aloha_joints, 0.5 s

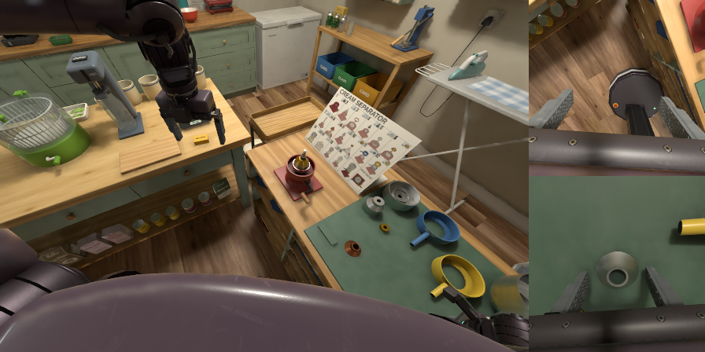R joints 88 130 -128 119 -53 -17 39, 124 -481 36, 0 0 -100, 57 -82 0, 72. L joints 145 38 -132 106 -76 38 147, 462 220 374, 0 0 -100, 0 -100 0, 110. Torso joints 781. Base. Camera 126 7 693, 58 7 -81, 12 -99 0
[2.524, 0.667, -2.296, 1.856, -1.332, 0.659, 2.570, 1.00, 1.529, 2.269, -2.242, 2.083, -0.922, -0.297, 0.673, 0.65, 0.781, 0.000, 0.000, 0.000]

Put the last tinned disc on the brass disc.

[2.527, 0.666, -2.296, 1.854, -1.335, 0.664, 2.567, 1.00, 1.545, 2.248, -2.286, 2.057, -0.888, -0.304, 0.664, 0.65, 0.780, 0.000, 0.000, 0.000]
